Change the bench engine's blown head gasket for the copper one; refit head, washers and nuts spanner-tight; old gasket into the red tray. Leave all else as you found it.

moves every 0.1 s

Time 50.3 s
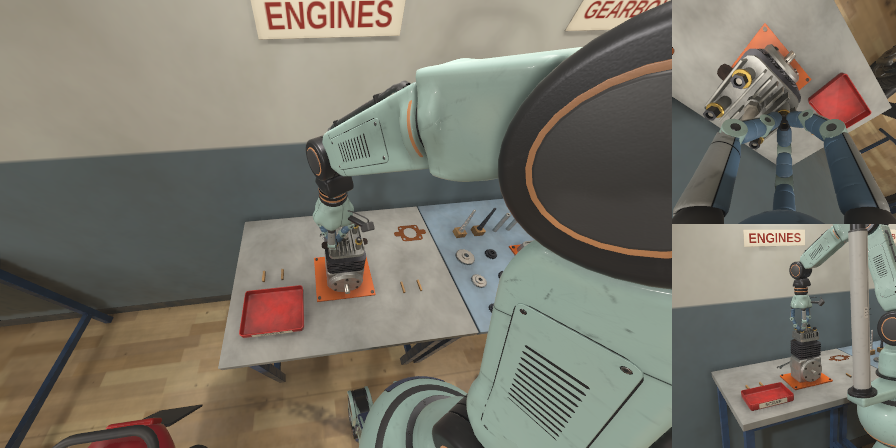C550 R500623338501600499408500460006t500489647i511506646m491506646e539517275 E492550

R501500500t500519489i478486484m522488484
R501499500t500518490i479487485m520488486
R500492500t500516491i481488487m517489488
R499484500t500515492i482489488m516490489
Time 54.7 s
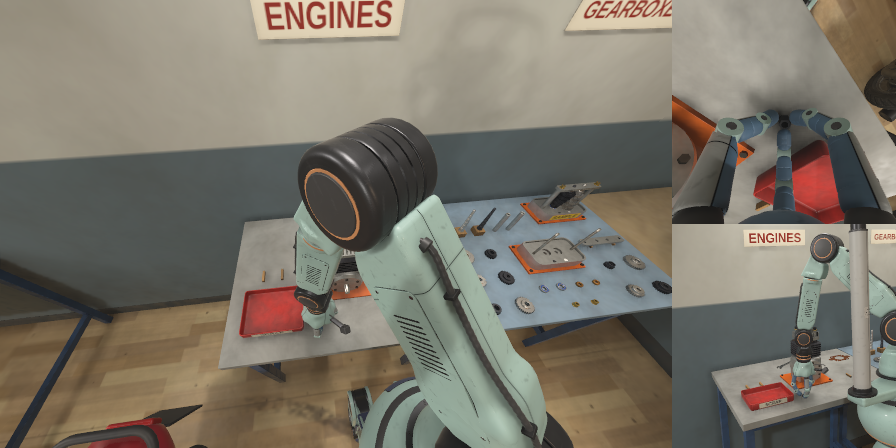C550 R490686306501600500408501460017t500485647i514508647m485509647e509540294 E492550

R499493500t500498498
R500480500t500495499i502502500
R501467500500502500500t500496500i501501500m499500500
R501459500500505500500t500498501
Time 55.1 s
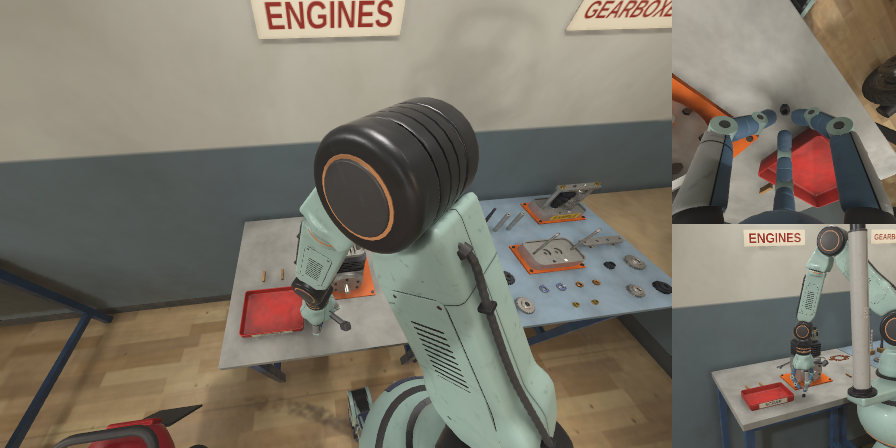C550 R490676306501600500407501462021t500481646i516509647m484510646e513534290 E492550

R501452502500511500500
R503447505499515500500
R506446508499516500500
R509446511500516500500
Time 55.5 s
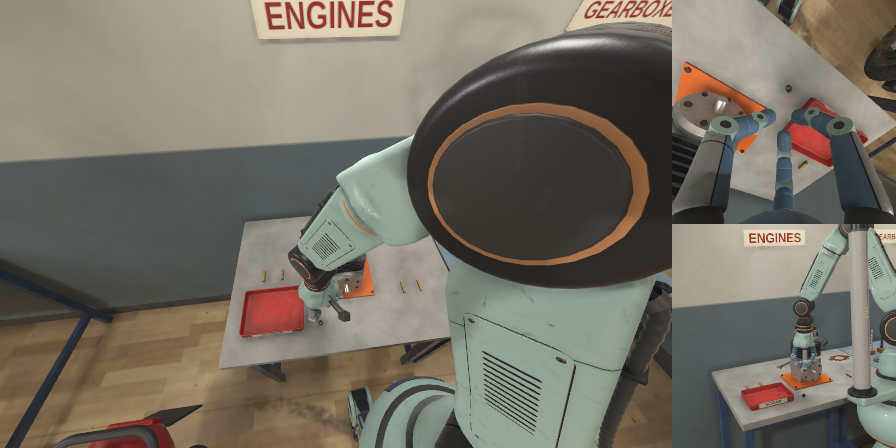C550 R492653308500600499402500482022t500481646i516509647m484510646e528521277 E492550

R511447514500517500500
R512447516500517500500
R513448518500517499500
R514450519499517499500
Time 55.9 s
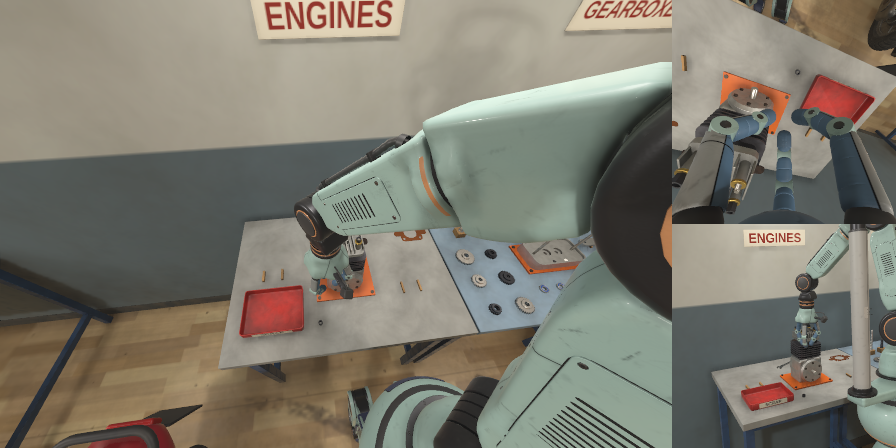C550 R497630315500600499400500508022t500481646i516509647m484510646e542514266 E492550

R516451522499517499500
R519455525500517499500
R524462530500517500500
R527472534500516500500
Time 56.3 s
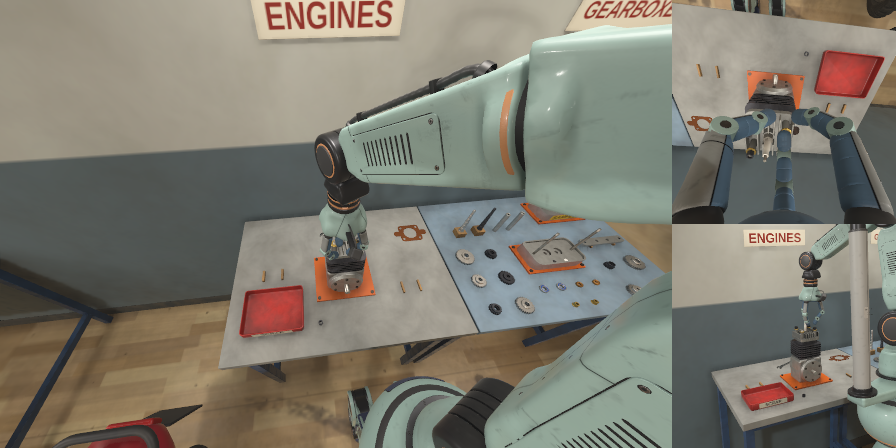C550 R506612326499600499405499533022t500481646i516509647m484510646e548512260 E492550

R528486537500516499500
R526500535500516499500
R520514526501514499500
R512524515501510499500
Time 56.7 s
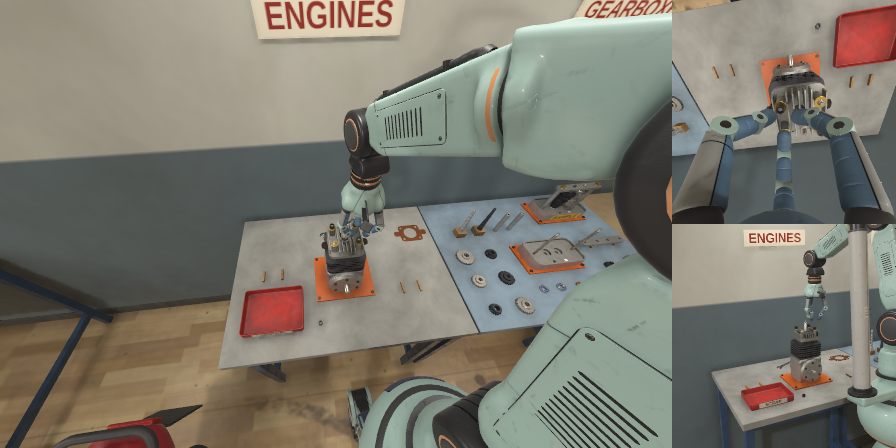C550 R515612338499600499414500551022t500481646i516509647m484510646e547514266 E492550

R506526507
R502524502
R500519500
R499514500
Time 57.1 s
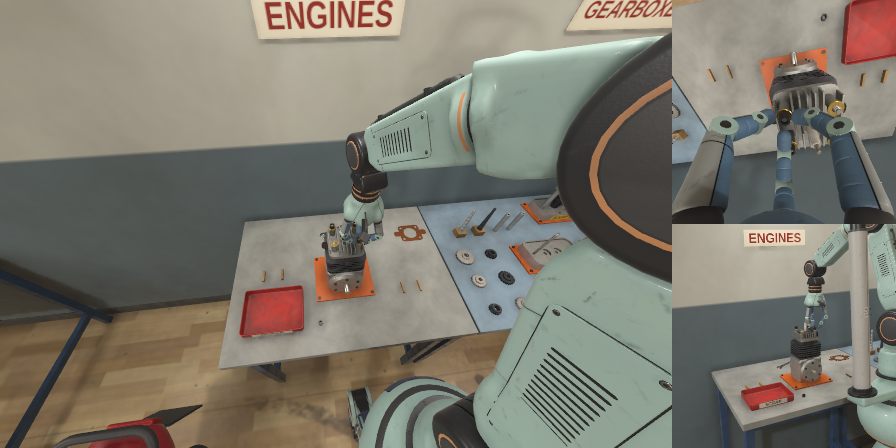C550 R517622340500600499416500554022t500481646i516509647m484510646e545515272 E492550

R500508500
hold
hold
hold
R493499504500501500500
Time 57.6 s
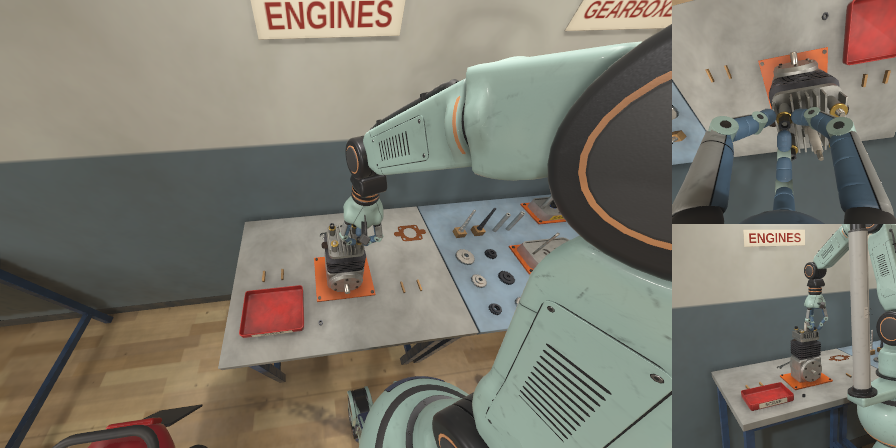C550 R517624340500600499416500554022t500481646i516509647m484510646e545516273 E492550

R488499508
R498499511
R511500511t500506498
R517500499t500512496
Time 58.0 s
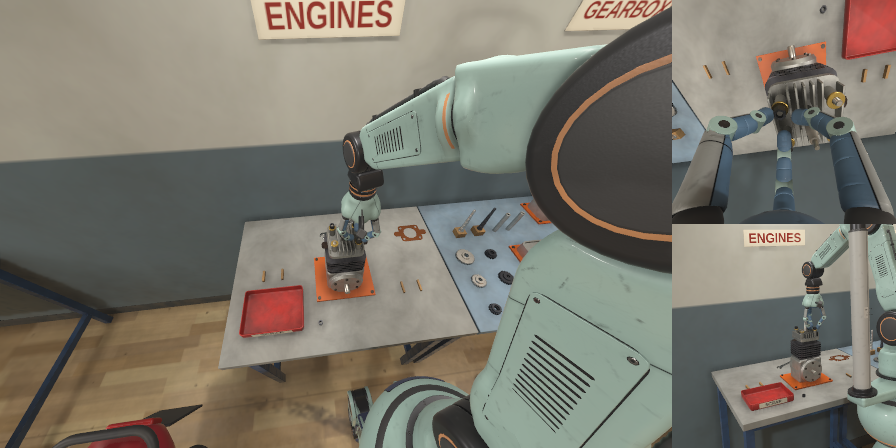C550 R516624344500600499416500555023t500478647i516509647m484510646e544517275 E492550

R516500483t500505498
R506500477t500499501i501498500
R495500480i502489499
R483500491t500496501i500494499
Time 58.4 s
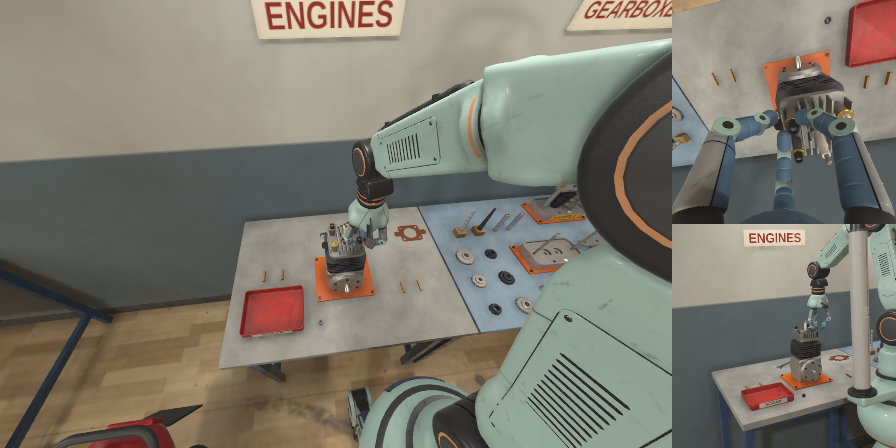C550 R519624337500600500417500555022t500483646i517511647m483510646e546514270 E492550

R476500502m500500501
R483501512t500499500m508504499
R496501518m509504499
R510500519
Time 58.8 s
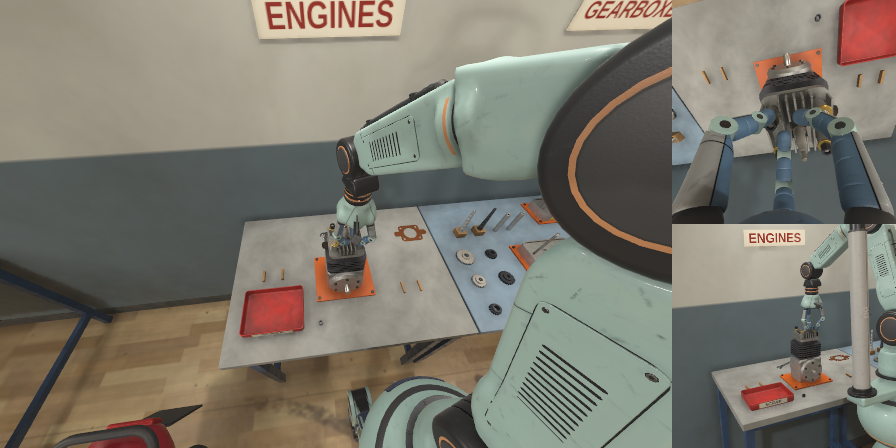C550 R513624340500600499417501555025t500478647i517511647m484510647e544516274 E492550

R518499517t500504499
R518500501t500510497
R514500483t500505498
R505500477t500500499i500498500
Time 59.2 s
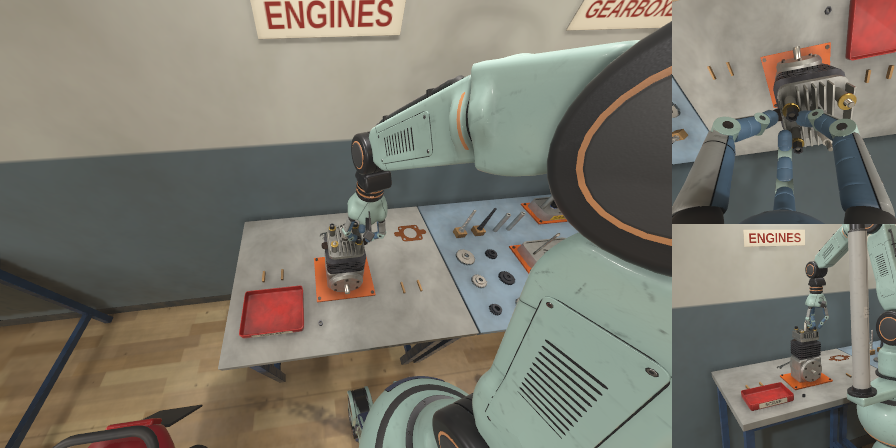C550 R520624341499600499417500555023t500484646i517517647m484510647e546515272 E492550

R495500481t500497501i500492499
R483500492
R475500502m503500499
R482501512i500499500m508504499
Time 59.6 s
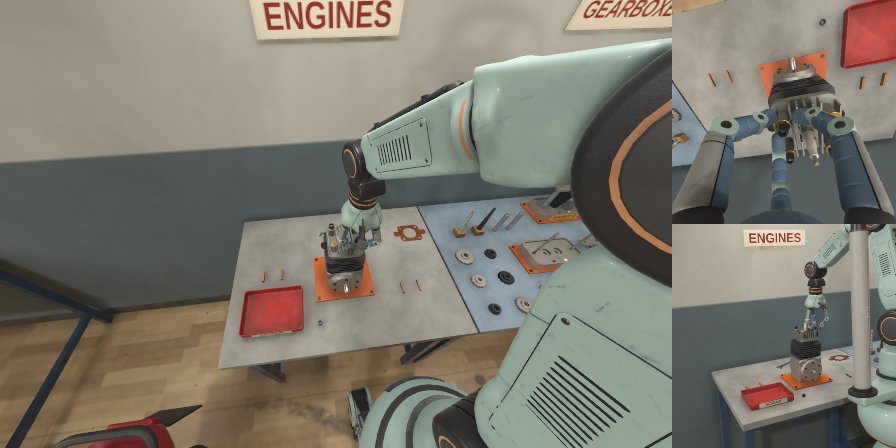C550 R514624337500600500417500555026t500481646i517510647m477508648e544515270 E492550

R496501518m507502499
R511500519
R518499517m500499500
R518500502t500510497
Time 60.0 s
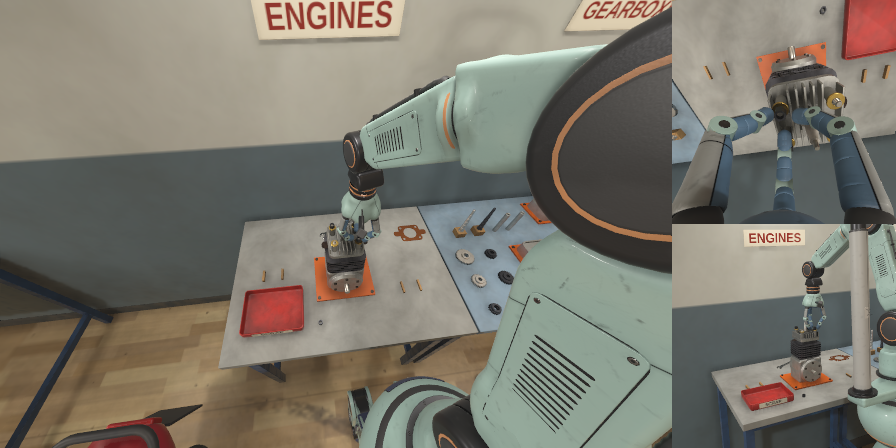C550 R517624344500600499417500555023t500480647i517509647m484510647e544517275 E492550

R514500483t500505498
R505500477t500500499i500498500
R496500480t500497501i501491499
R483500492
